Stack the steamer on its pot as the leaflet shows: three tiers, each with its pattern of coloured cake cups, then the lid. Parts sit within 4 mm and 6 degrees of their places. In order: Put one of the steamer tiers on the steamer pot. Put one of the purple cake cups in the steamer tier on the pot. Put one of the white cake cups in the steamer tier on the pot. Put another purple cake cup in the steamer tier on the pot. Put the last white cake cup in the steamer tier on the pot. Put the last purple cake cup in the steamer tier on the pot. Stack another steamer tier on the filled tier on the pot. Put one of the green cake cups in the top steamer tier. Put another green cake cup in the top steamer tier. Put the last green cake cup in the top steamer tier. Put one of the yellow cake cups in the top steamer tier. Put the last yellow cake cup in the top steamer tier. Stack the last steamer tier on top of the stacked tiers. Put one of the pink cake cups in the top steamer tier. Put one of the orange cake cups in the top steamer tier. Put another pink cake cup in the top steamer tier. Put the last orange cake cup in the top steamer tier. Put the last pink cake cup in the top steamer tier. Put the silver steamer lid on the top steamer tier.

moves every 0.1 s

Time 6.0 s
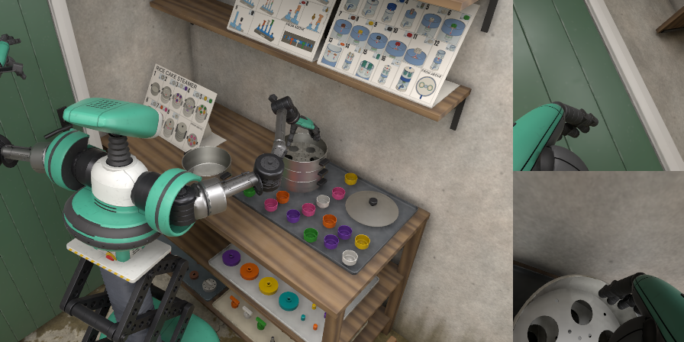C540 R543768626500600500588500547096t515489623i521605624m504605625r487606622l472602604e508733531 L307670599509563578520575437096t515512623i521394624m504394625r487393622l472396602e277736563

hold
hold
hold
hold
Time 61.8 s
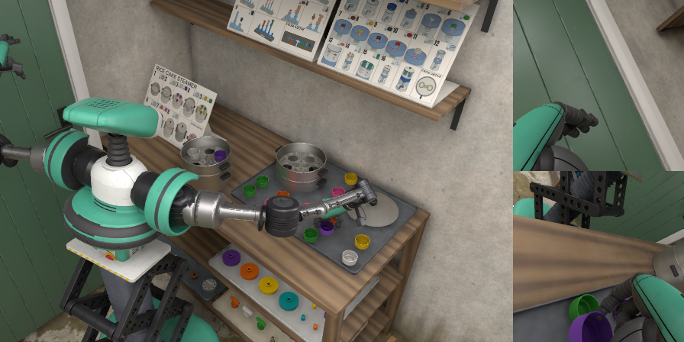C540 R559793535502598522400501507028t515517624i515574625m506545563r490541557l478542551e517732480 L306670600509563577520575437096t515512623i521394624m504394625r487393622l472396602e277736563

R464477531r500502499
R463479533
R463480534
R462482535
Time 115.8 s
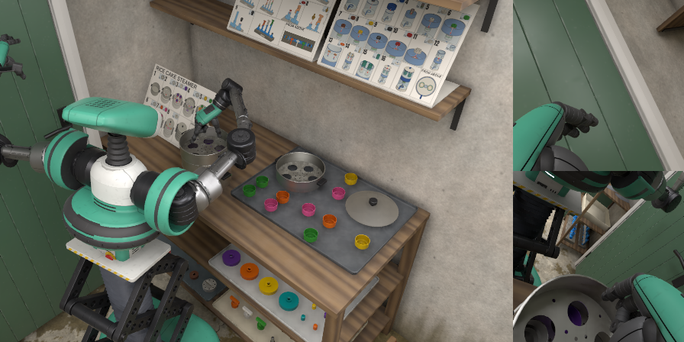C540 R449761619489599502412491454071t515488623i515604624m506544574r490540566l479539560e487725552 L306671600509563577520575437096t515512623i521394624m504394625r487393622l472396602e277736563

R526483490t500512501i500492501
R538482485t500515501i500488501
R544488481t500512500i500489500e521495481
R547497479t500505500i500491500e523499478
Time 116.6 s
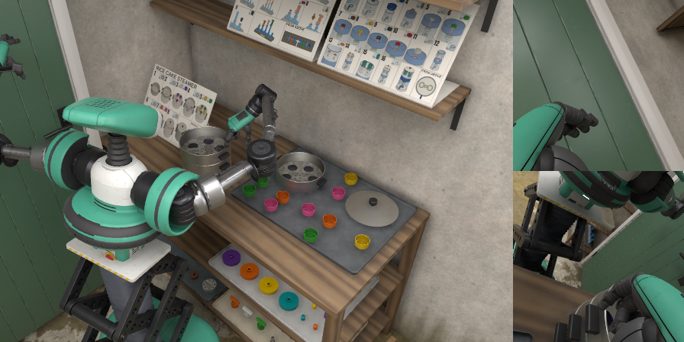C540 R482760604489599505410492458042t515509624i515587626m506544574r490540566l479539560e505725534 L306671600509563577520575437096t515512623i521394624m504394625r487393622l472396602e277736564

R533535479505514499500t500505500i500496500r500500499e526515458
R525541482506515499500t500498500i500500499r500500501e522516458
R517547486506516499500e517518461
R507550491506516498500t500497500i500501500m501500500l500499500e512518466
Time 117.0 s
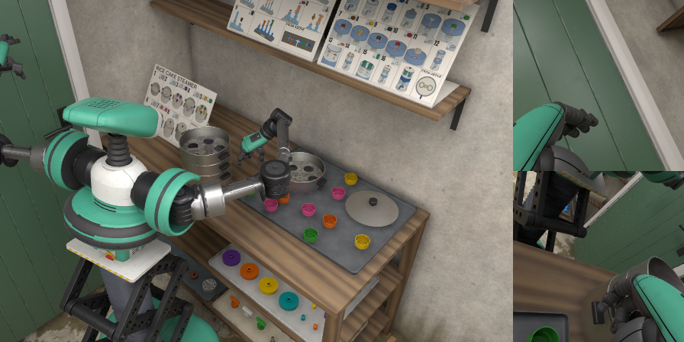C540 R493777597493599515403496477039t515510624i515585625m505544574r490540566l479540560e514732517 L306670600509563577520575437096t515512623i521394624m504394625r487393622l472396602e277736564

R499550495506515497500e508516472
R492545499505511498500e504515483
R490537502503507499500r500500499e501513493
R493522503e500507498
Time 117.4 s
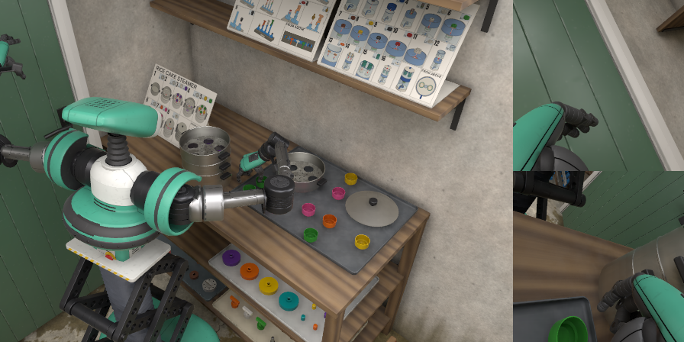C540 R492796597498598522400500494041t515509624i515585626m506544574r490540566l478539560e516738509 L306670600509563577520575437096t515512623i521394624m504394625r487393622l472396602e277736563

R497508501
hold
hold
R501504499501500500500
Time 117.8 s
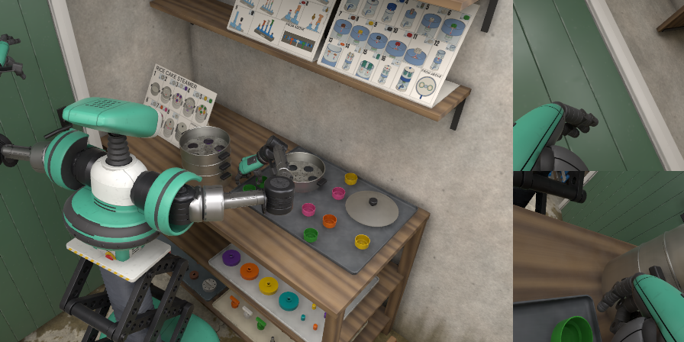C540 R491798597499598522400500495041t515508624i515585626m506544574r490540566l478539560e516739509 L306670600509563577520575437096t515512623i521394624m504394625r487393622l472396602e277736564

R502510499
R501514499
R500515500
R500514500
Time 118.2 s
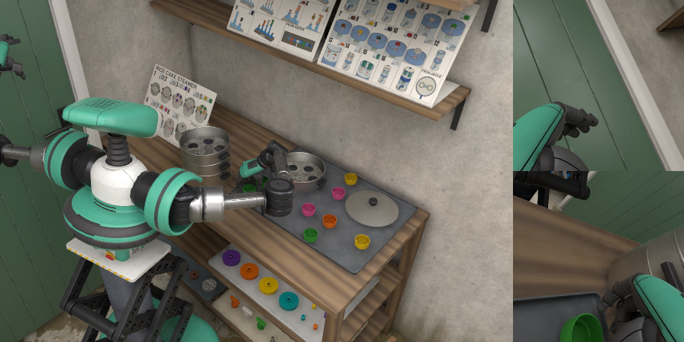C540 R491803597499597523400500495041t515508624i515585626m506544574r490540566l478539560e516741509 L306671600509563577520575437096t515512623i521394624m504394625r487393622l472396602e277736564

R500511499
R500506499
hold
hold
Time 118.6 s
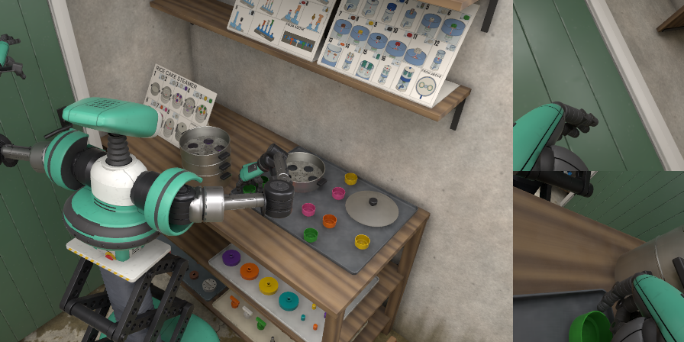C540 R492806597499597523400500495041t515508624i515585626m506544574r490540566l478539560e516742509 L306671600509563577520575437096t515512623i521394624m504394625r487393622l472396602e277736564

Rt500502500i500498500
Rt500504500i500495500
Rt500504500
Rt500504500i500495500
Rt500503500i500495500
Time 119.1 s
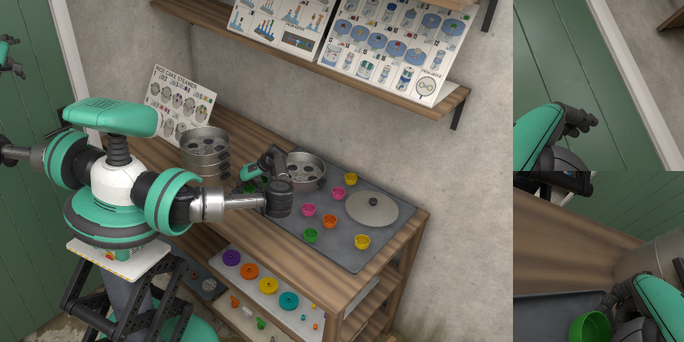C540 R491806597499597523400500495034t515513624i515579626m506544574r490540566l478539560e516742509 L306671600509563577520575437096t515512623i521394624m504394625r487393622l472396602e277736564

Rt500503500i500495500
Rt500504500i500495500
Rt500504500i500495500
Rt500502500i500497500
Rt501508499i501492499m500500498r500500498l501501498
Rt501513498i501487497m500500497r500500497
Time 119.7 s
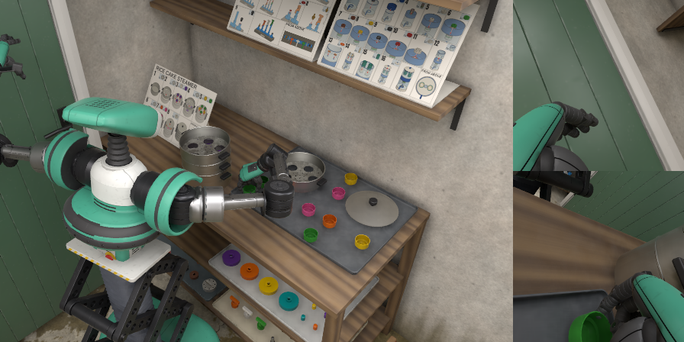C540 R492806597499597523400500495028t515516624i515575626m507544573r490540565l479539558e516742509 L306671600509563577520575437096t515512623i521394624m504394625r487393622l472396602e277736564

Rt501514498i502486497m500500497r500500497l501501497
Rt501516498i502484497m500500497r500500497
Rm500500497r500500497l500500498
Ri501485497m500500497r500500497l500500498
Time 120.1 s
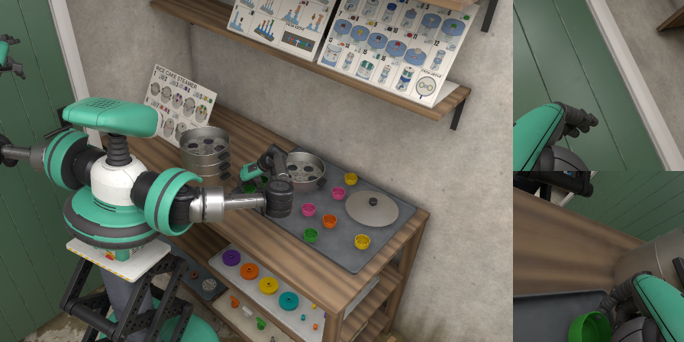C540 R492806597499597523400500495027t515517625i516573625m507544569r490540561l479540556e516742509 L306671600509563577520575437096t515512623i521394624m504394625r487393622l472396602e277736564

Rm500500497r500500497l500500498
hold
R500498500m500500497r500501497l500501498
R500488500
R500476501500501500500m500500497l500501498
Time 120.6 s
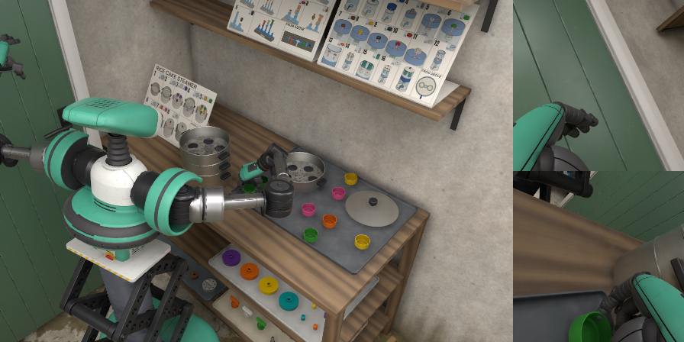C540 R491805597499597523400500495027t515517625i515573625m507544565r490541557l478541553e516742509 L306671600509563577520575437096t515512623i521394624m504394625r487393622l472396602e277736564

R500464501500505500500e503485493
R500457502500511500500t500515497m500501498r500501499l500501499e504482489
R501454504500516500500e503482487
R502456506500518500500
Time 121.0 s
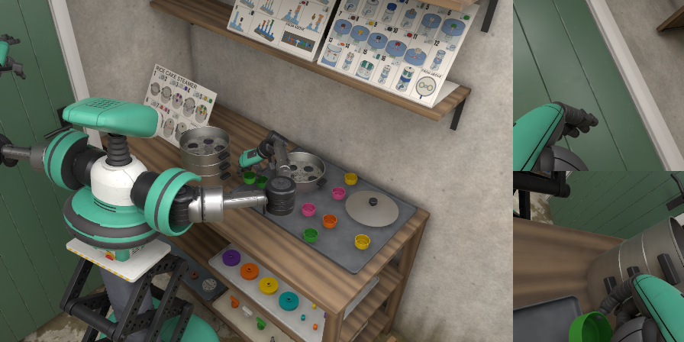C540 R492788598502597523400500509027t515517624i515573625m507545563r490542556l478542551e517735505 L306671600509563577520575437096t515512623i521394624m504394625r487393622l472396602e277736564

R502456510500519500500r499502499
R502458513500520500500
R501458517500520499500
R499459519500520499500e498480507
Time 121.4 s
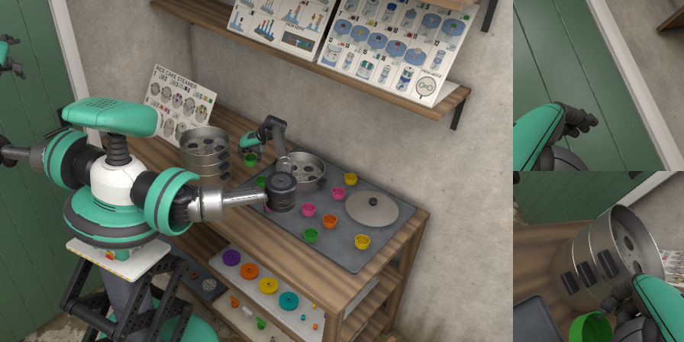C540 R493770602508597521407500536027t515517624i515573625m507545563r490543556l478542551e517729504 L306671600509563577520575437096t515512623i521394624m504394625r487393622l472396602e277736563

R494460522500520500500
R490463523501520500500
R482468525501520500500
R474475525500520499500
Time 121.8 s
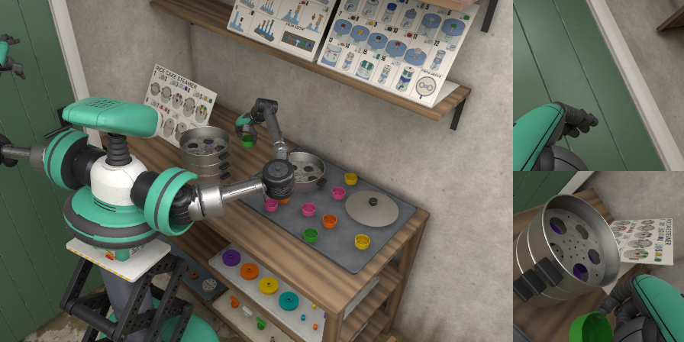C540 R489754612514597518421500562027t515517624i515573625m507545563r490543556l478542551e516721509 L306670600509563577520575437096t515512623i521394624m504394625r487393622l472396602e277736564

R466484524500520499500e491480520
R462492522501520500500e489480520
R460502519501520500500e488483520
R459509517501520500500e486485523
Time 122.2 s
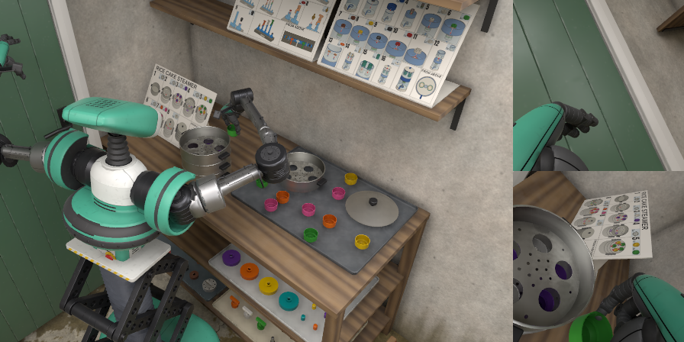C540 R474751621518597513442500581027t515517624i515573625m507545563r490543556l478542551e511713518 L306671600509563577520575437096t515512623i521394624m504394625r487393622l472396602e277736564

R462515515501519500500e484485524
R467516513501517500500
R480511507501510500500
R493505502
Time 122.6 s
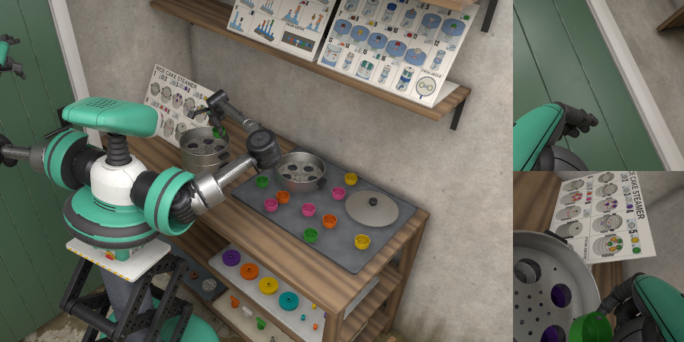C540 R460757626521597509462500592027t515517624i515573625m507545563r490543556l478542551e505709527 L306671600509563577520575437096t515512623i521394624m504394625r487393622l472396602e277736563

R500501499500501500500
R501500499
hold
R500500500
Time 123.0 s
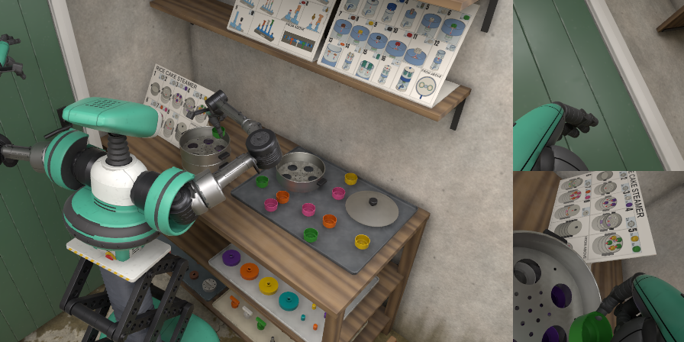C540 R461757626521597509462500593027t515517624i515573625m507545563r490543556l478542551e505709527 L306670600509563577520575437096t515512623i521394624m504394625r487393622l472396602e277736564

R500505499
R501510498
R502518499
R501523500
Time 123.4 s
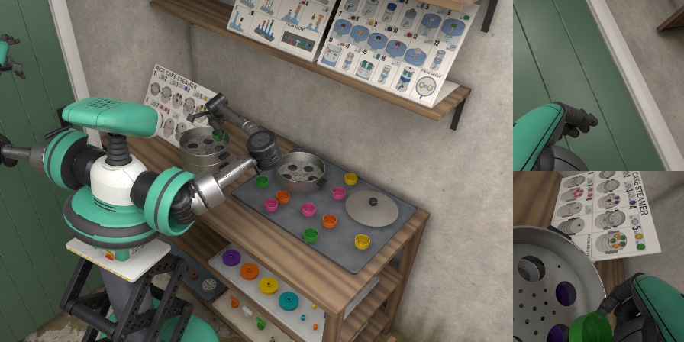C540 R461761626521597509462500593027t515517624i515573625m507545563r490543556l478542551e506710527 L306671600509563577520575437096t515512623i521394624m504394625r487393622l472396602e277736564

R500524500
R500521500
R500517499e501503502
R500513499
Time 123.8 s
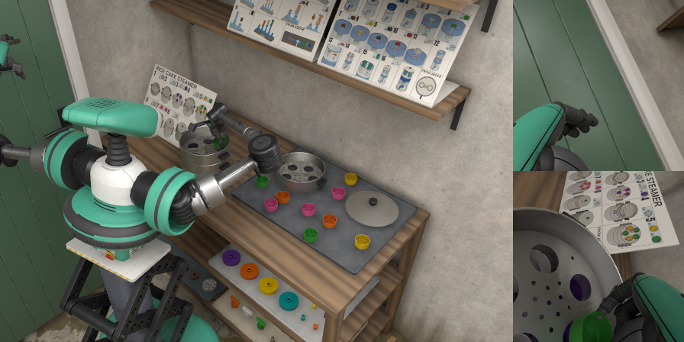C540 R461770626521598508462500593027t515517624i515573625m507545563r490543556l478542551e506714528 L306671600509563577520575437096t515512623i521394624m504394625r487393622l472396602e277736564

R500509500
R500508500
hold
hold
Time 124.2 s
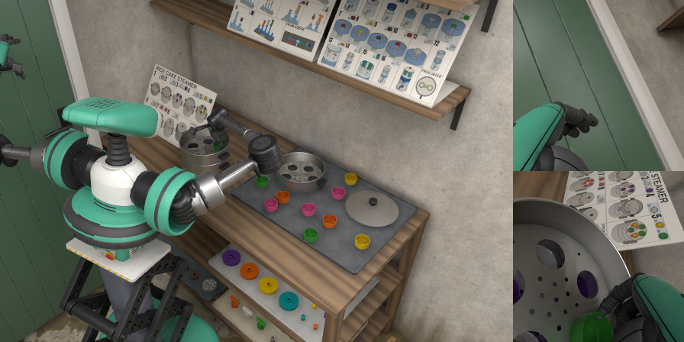C540 R461773626521597509462500593027t515517624i515573625m507545563r490543556l478542551e506715529 L306671600509563577520575437096t515512623i521394624m504394625r487393622l472396602e277736564

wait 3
R500501500
hold
hold
Rt501511498i501489498
Rt500504500i500496500
Rt500499500i500501500
R501501500t500499500i500501500
Rt500499500i500502500
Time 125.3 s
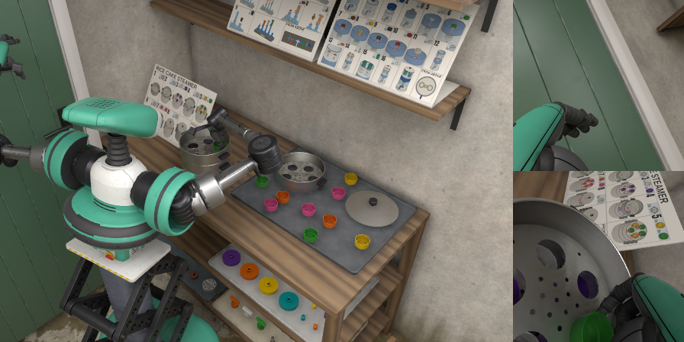C540 R461774626521597509462500593030t514515624i515575626m507545563r490543556l478542551e506715529 L306671600509563577520575437096t515512623i521394624m504394625r487393622l472396602e277736564

Rt500498500i500502500
Rt500495500i500506500m500499502r500499501l500499501
Ri500506500m500499506r500499502l500500503
Rt500498500m500498507r500498506l500499504
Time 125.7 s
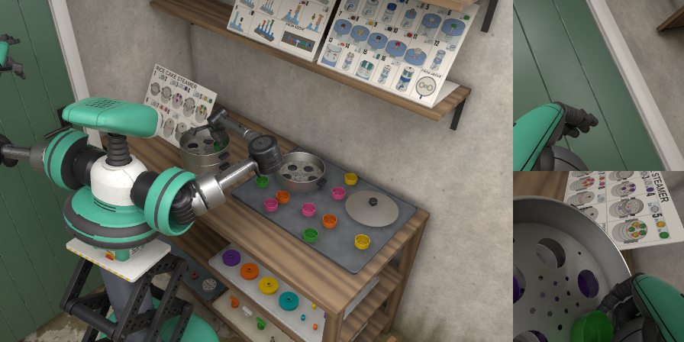C540 R461774626521597508462500593037t514511624i515581626m507544565r490542557l478541552e506715529 L306671600509563577520575437096t515512623i521394624m504394625r487393622l472396602e277736564

Rm500499507r500499504l501498506
R500498500m500500505r500499507l501498504
R500488500m500501504l501500502
R501477500r500499503l501500502
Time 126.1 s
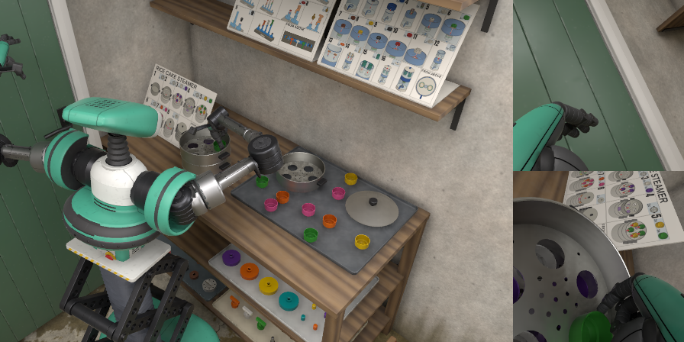C540 R461772626521597509462500593037t515511624i515582626m507543573r490541564l478540558e506714528 L306671600509563577520575437096t515512623i521394624m504394625r487393622l472396602e277736564

R507466500500502501500r500500502
R516462500499505502500t500498500i500503500r500500501e501487490
R532470498499508503500e504490486
R544483496498509504500
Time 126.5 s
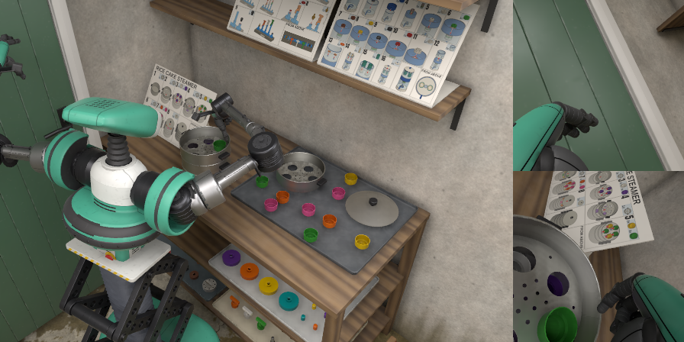C540 R468758626519598507468500595040t514510624i515584626m507544574r490540566l479540559e507710524 L306671600509563577520575437096t515512623i521394624m504394625r487393622l472396602e277736564

R549502491498511505500
R546519486498511505500
R539533483499511504500
R531540483499511504500e511515479
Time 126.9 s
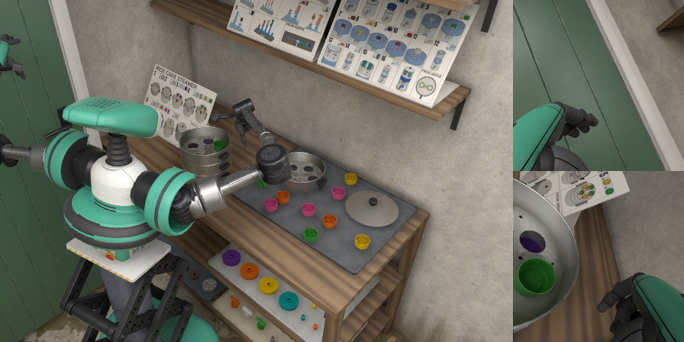C540 R487764620512599502484500599041t514509624i514585626m507544574r490540566l479540559e513716515 L306670600509563577520575437096t515512623i521394624m504394625r487393622l472396602e277736564

R525545483499511504500e509515481
R523547484500511504500e508517483
R522548485500511505500e507519485
R523547487500511505500e505517489
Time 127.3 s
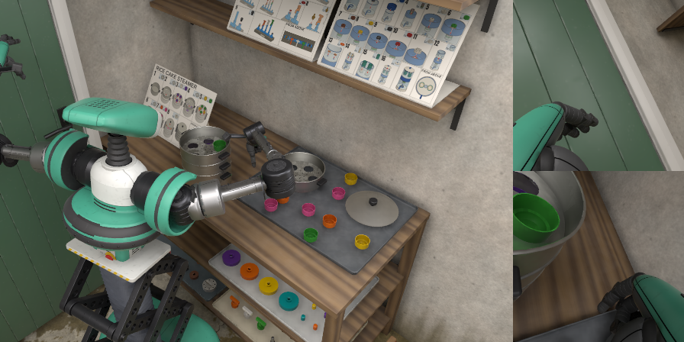C540 R497784614505600500500500600041t514509624i514585626m507544574r490540566l479540559e516723508 L306671600509563577520575437096t515512623i521394624m504394625r487393622l472396602e277736564

R523542490500510504500
R521534493500508503500
R514519496500505502500
hold
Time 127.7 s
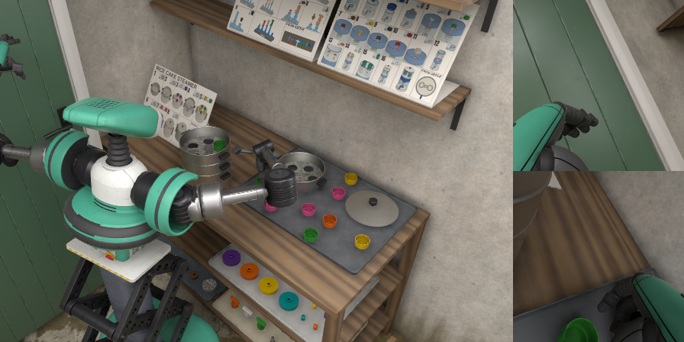C540 R505798611500600500511500599041t514509624i514585626m507544574r490540566l479540559e517728505 L306670600509563577520575437096t515512623i521394624m504394625r487393622l472396602e277736564

hold
hold
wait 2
R499499501
hold
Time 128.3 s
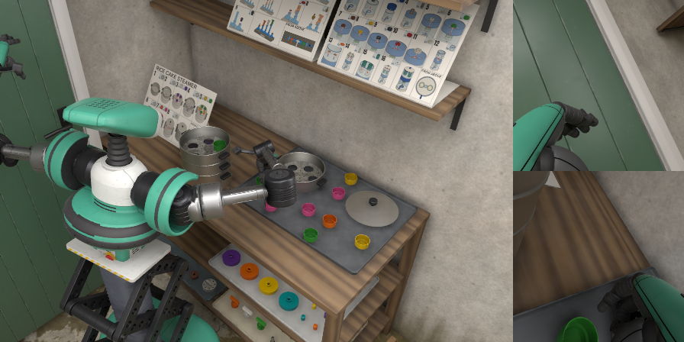C540 R505798611500600500511500599041t514509624i514585626m507544574r490540566l479540559e517728505 L306671600509563577520575437096t515512623i521394624m504394625r487393622l472396602e277736564

hold
hold
R500505499
R500510499
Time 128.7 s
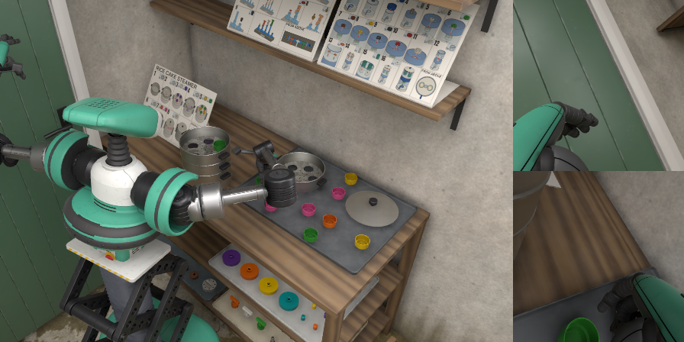C540 R505799611500600500511500599041t514509624i514585626m507544574r490540566l479540559e517728506 L306671600509563577520575437096t515512623i521394624m504394625r487393622l472396602e277736564

R500513499
R500514499
R500512499
R500509500501500500500
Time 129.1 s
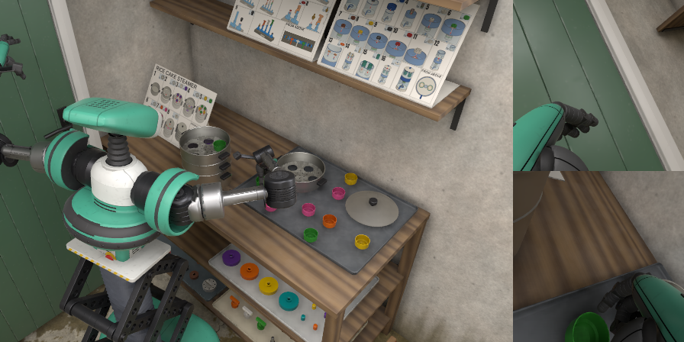C540 R505804611500600500511500599041t514509624i514585626m507544574r490540566l479540559e517730506 L306671600509563577520575437096t515512623i521394624m504394625r487393622l472396602e277736564

R500507500
R500506500
hold
hold
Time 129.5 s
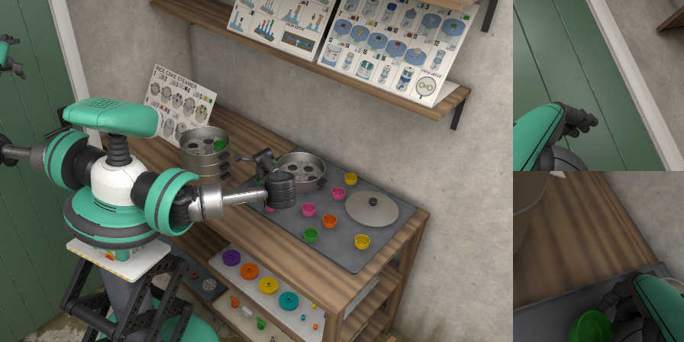C540 R505806611500600500511500599041t514509624i515585626m507544574r490540566l479540559e517731507 L306671600509563577520575437096t515512623i521394624m504394625r487393622l472396602e277736564

Rt501503500i501498500
Rt501505500i501496500
Ri500496500
Rt500504500i500495500
Rt500503500i500495500
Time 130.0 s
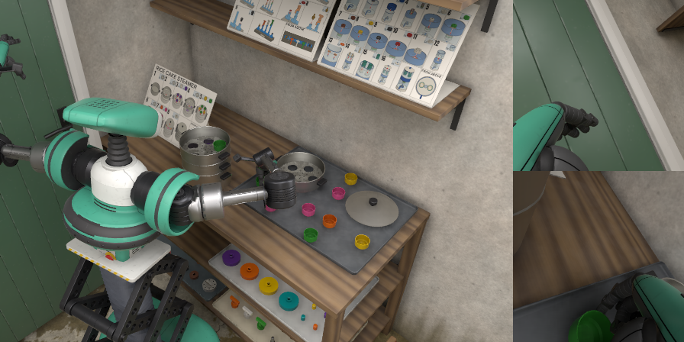C540 R505806611500600500511500599032t515514624i515579626m507544574r490540566l479540559e517731507 L306671600509563577520575437096t515512623i521394624m504394625r487393622l472396602e277736564

Rt500503500i500495500
Rt500503500i500495500
Rt500504500i500495500
Rt500503500
Rt501509499i501492499m500500498r500500498l500500498
Rt501514498i502487497m500500497r500500497
Rt501514498i502487497m500500497r500500497l501500497
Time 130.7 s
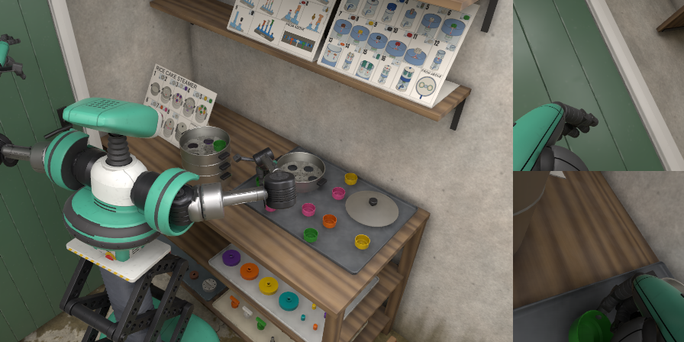C540 R505806611500600500511500599027t515517624i515574626m507544572r490540564l478540558e517731507 L306671600509563577520575437096t515512623i521394624m504394625r487393622l472396602e277736564

Rt501516497i501485497m500500497r500500497
Rm500500497r500500497l501501498
Rm500500497r500500497l500500498
Rm500500497r500500497l500500498
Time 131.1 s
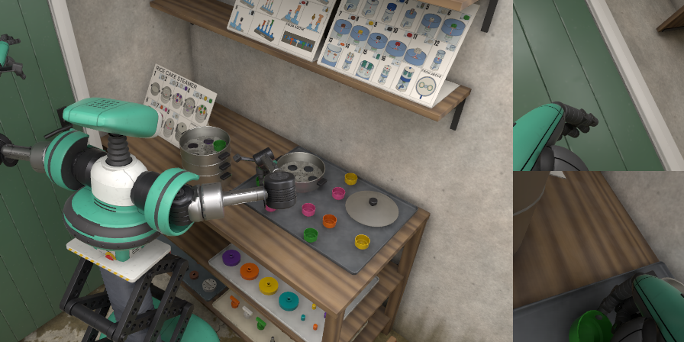C540 R505806611500600500511500599026t515518624i515574625m507544568r490540561l479540555e517731507 L306671600509563577520575437096t515512623i521394624m504394625r487393622l472396602e277736564

hold
R500498500m500500497r500501497l500501498
R500489500
R499476500m500500497l500501498e500489496
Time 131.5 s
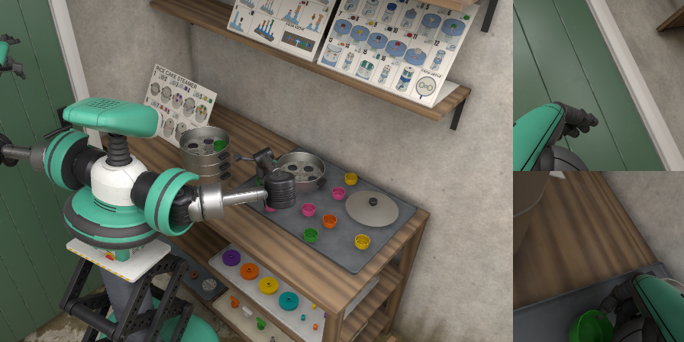C540 R505805611500600500511500599026t515518624i515574625m507544565r490541558l478541553e517731506 L306671600509563577520575437096t515512623i521394624m504394625r487393622l472396602e277736564

R497463500e500484494
R493454499m500501498r500501499l500501499e500483493
R487450498499498500500e500485493
R482448499499495500500e499484495 Le500499500
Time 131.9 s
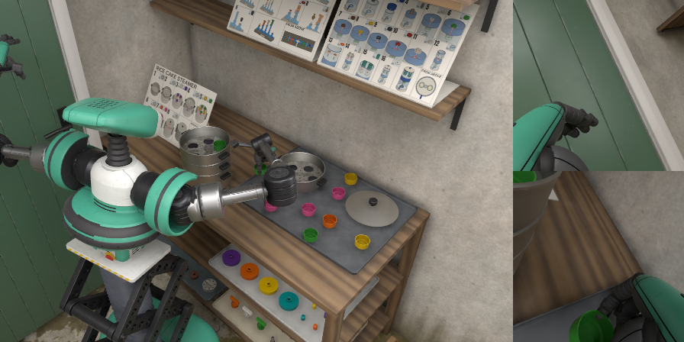C540 R502787610500600501510499599026t515518624i515574625m507545562r490542557l478542551e517724503 L306671600509563577520575437096t515512623i521394624m504394625r487393622l472396602e278736564

R478448499500490500500t500514498i502485497r500501499e498484498
R475449499500486500500e497485500
R472453498499485501500e497488502
R469454499499484501500e496486506
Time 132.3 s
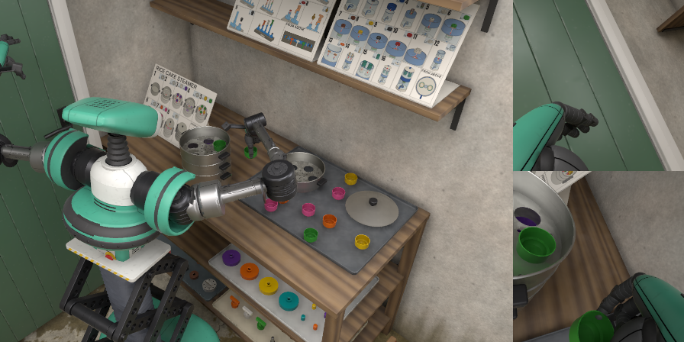C540 R491766610501600501493499600027t515518624i515574625m507545562r490543556l478542551e516718503 L306670599509563577520575437096t515512623i521394624m504394625r487393622l472396602e277736564

R465458499499484500500
R461461500500484500500
R456470500500484501500
R451480501499484501500
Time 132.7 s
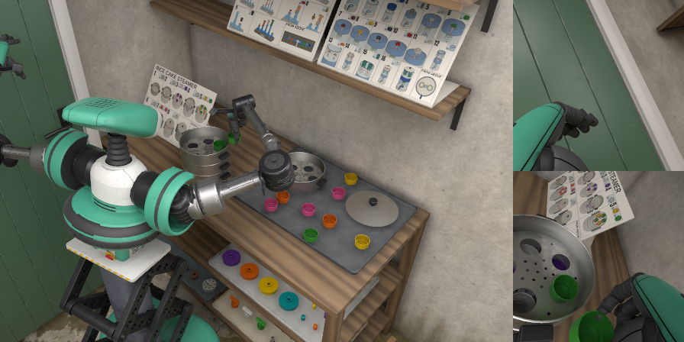C540 R475750609501600501470500595027t515518624i515574625m507545562r490543556l478542551e514713508 L306671600509563577520575437096t515512623i521394624m504394625r487393622l472396602e277736564

R448494503499484501500e491492523
R447506504500485501500e490494525
R448515505500485500500e490500527
R449518506500485500500e489503529
